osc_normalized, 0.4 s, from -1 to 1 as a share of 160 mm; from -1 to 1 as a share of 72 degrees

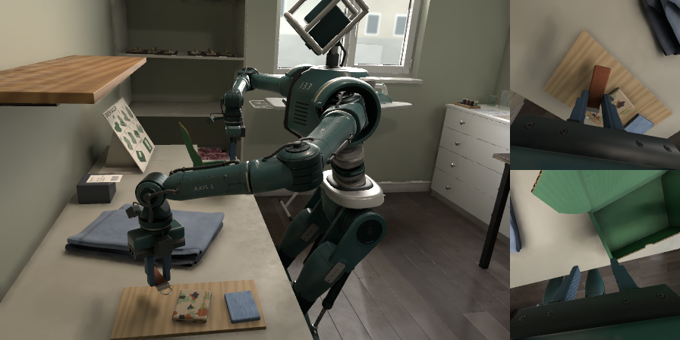R 313 -197 165, 0 0 -100, 0 -100 0, 55. L 520 434 82, -1 1 -100, -88 -47 0, 25. Base. Camera 425 1192 600, -13 -93 -33, -99 13 4

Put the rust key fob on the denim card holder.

[0.000, 0.000, 0.000, 0.000, 0.000, 0.000, 0.00, -0.253, 0.060, 0.094, -0.001, 0.001, -0.267, 0.63, 0.000, 0.000, 0.000]
